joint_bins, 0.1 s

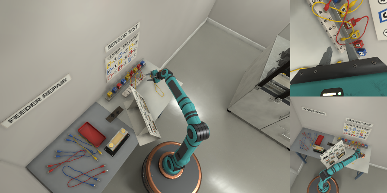R joints 35 5 99 40 50 47, 741 -337 103, 69 13 -72, 72 -23 65, 44. Camera 302 538 1339, 22 -48 -85, -77 -62 15

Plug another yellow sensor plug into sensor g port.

128 128 126 120 129 155 101
